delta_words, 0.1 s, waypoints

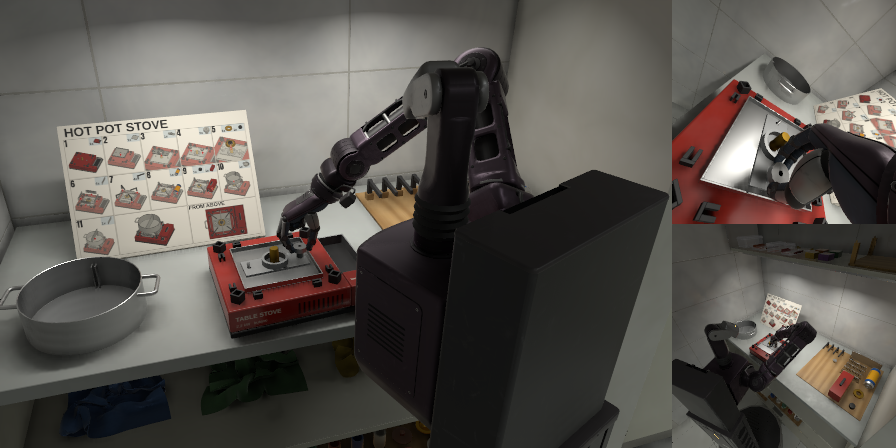R -68 550 939, 0 100 0, -100 0 -3, 20, tips 12 22 104, 20 54 105, 6 56 105, -9 35 48, -18 35 43. Base. Camera 643, 0 47 88, 100 -1 0

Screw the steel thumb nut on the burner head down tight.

R away 1 cw 18 close 15t501506499i499496499m500495499r500500500l501499500 B500500500
